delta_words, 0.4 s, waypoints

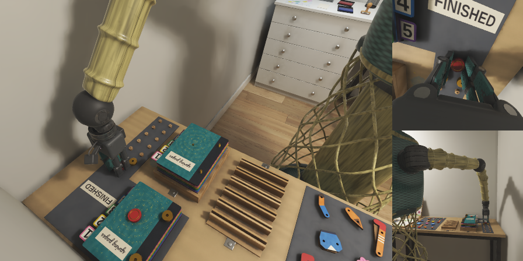R -226 553 371, 0 100 0, -85 0 52, 29. Base. Camera 1375, 2 72 69, 100 -3 0

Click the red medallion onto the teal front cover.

R right 12 up 37 away 2 close 17 B500500500
